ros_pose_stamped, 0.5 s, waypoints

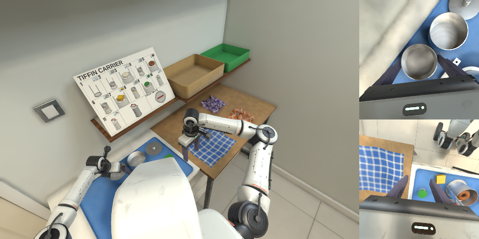R 414 -338 178, 0 0 -100, -13 99 0, 74. L 666 9 41, 27 -21 -94, -61 -79 0, 123. Base. Camera 38 -4 900, 59 -43 -69, -62 -78 -5
right_pose: {position: {x: 0.4139, y: -0.3377, z: 0.1779}, orientation: {x: 0.067, y: -0.998, z: 0.001, w: 0.000}}
right_gripper: {position: 0.0745}
left_pose: {position: {x: 0.6660, y: 0.0089, z: 0.0407}, orientation: {x: 0.933, y: -0.316, z: 0.164, w: 0.056}}
left_gripper: {position: 0.1230}
base: {forward: 0.0000, left: 0.0000, turn_left: 0.000}

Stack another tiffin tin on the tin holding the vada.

right_pose: {position: {x: 0.4140, y: -0.3364, z: 0.1773}, orientation: {x: 0.066, y: -0.998, z: 0.001, w: 0.000}}
left_pose: {position: {x: 0.6655, y: 0.0089, z: 0.0409}, orientation: {x: 0.933, y: -0.315, z: 0.166, w: 0.056}}
left_gripper: {position: 0.1064}
base: {forward: 0.0000, left: 0.0000, turn_left: -0.001}
